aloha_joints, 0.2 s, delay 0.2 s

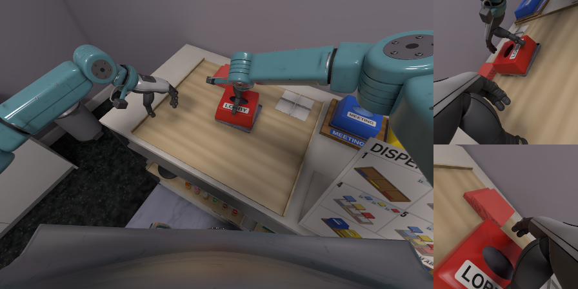R joints 91 9 -112 71 53 -65 96, 604 -61 88, 0 0 -100, 96 -28 0, 96, tips 15 -31 112, 21 124 112, 4 124 114. L joints 54 46 -52 98 71 -62 -12, 514 190 123, 0 0 -100, -62 78 0, 59, tips 14 -5 124, 21 -79 125, 4 -79 126. Torso joints 346. Base. Camera 122 3 565, 51 2 -86, 4 -100 0
[0.938, 0.807, -0.901, 1.719, 1.238, -1.089, -0.216, 0.61, 0.014, -0.005, 0.124, 0.021, -0.079, 0.125, 0.004, -0.079, 0.126, 1.589, 0.152, -1.957, 1.236, 0.925, -1.142, 1.668, 1.00, 0.015, -0.031, 0.112, 0.021, 0.124, 0.112, 0.004, 0.124, 0.114, 0.346, 0.000, 0.000, 0.000]

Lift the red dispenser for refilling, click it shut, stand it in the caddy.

[0.938, 0.807, -0.900, 1.719, 1.238, -1.089, -0.216, 0.60, 0.015, -0.005, 0.124, 0.021, -0.079, 0.125, 0.004, -0.078, 0.125, 1.574, 0.136, -1.989, 1.210, 0.919, -1.110, 1.691, 1.00, 0.015, -0.031, 0.112, 0.021, 0.123, 0.112, 0.004, 0.124, 0.113, 0.346, 0.000, 0.000, 0.000]
